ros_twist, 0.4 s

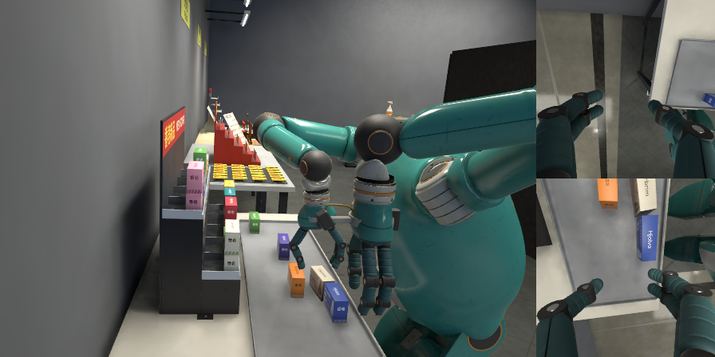R 288 86 887, -11 0 -99, -99 -1 11, 61, tips 0 -40 145, 12 38 146, -12 39 147. L 303 437 992, 0 0 -100, 1 -100 0, 62, tips 0 40 145, 12 -39 146, -12 -39 146. Base. Camera 524 1018 1293, -11 -97 -21, -99 10 6

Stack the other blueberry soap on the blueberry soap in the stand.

right_twist: {linear: {x: -0.103, y: 0.118, z: -0.098}, angular: {x: 0.00, y: 0.02, z: 0.00}}
right_gripper: {position: 0.062}
right_thumb: {thumb_x: 0.000, thumb_y: 0.000, thumb_z: 0.000}
right_index: {index_x: 0.000, index_y: 0.000, index_z: 0.000}
right_middle: {middle_x: 0.000, middle_y: 0.000, middle_z: 0.000}
left_twist: {linear: {x: 0.000, y: 0.000, z: 0.000}, angular: {x: 0.00, y: 0.00, z: 0.00}}
left_gripper: {position: 0.062}
left_thumb: {thumb_x: 0.000, thumb_y: 0.000, thumb_z: 0.000}
left_index: {index_x: 0.000, index_y: 0.000, index_z: 0.000}
left_middle: {middle_x: 0.000, middle_y: 0.000, middle_z: 0.000}
cmd_vel: {linear: {x: 0.000, y: 0.000}, angular: {z: 0.000}}
